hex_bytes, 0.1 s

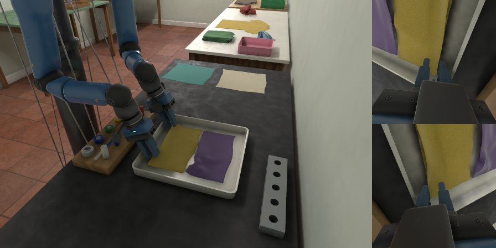R -111 558 619, 39 91 -13, 87 -42 -28, 20. L -56 558 794, 40 91 -13, -86 42 28, 20. Base. Camera 594, 0 58 82, 100 0 0

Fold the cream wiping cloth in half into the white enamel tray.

7FF7FF7B3800800800B5B8018067B27FD7F6806B73800800800
